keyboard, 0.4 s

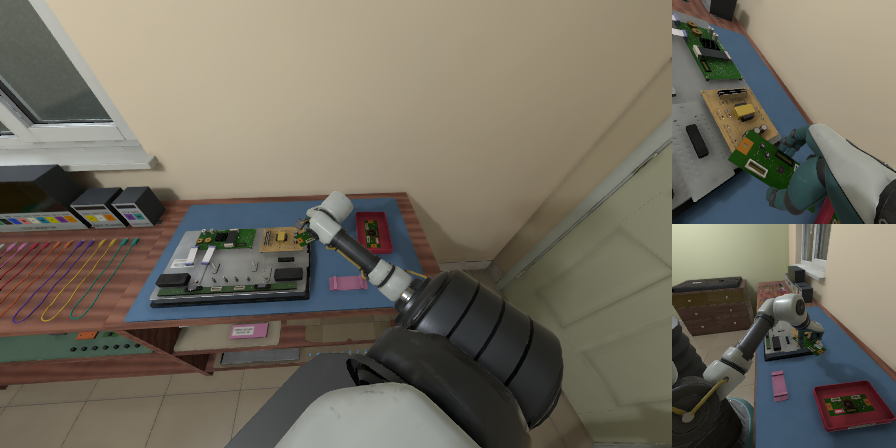R -67 595 528, -1 100 2, -52 -2 86, 53, tips 15 14 124, 24 81 126, 7 81 126, -10 41 59, -22 41 53. Base. Head -46 46. Camera 713, 0 72 69, 100 0 0

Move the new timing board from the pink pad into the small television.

> x15 B 40 77 -4.1
